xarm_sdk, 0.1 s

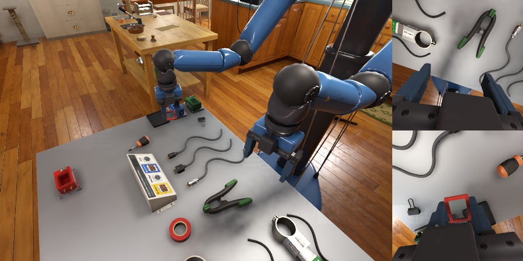R 600 -363 909, 0 1 -100, 88 -48 -1, 41. L 619 65 1002, 0 0 -100, 0 -100 0, 94. Base. Camera 969 173 1406, -51 -53 -67, -72 69 0
right.set_servo_cartesian([599.6, -362.8, 908.6, -179.7, -0.3, 61.5])
right.set_gripper_position(375)
left.set_servo_cartesian([619.2, 64.8, 1001.8, 180.0, 0.0, 0.0])
left.set_gripper_position(850)
base.move(0.0, 0.0, 0.0)

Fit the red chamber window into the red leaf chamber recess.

right.set_servo_cartesian([599.4, -362.7, 908.8, -179.7, -0.3, 61.5])
right.set_gripper_position(316)
left.set_servo_cartesian([619.0, 64.8, 1001.9, 180.0, 0.0, 0.0])
base.move(-21.6, -37.8, 3.3)
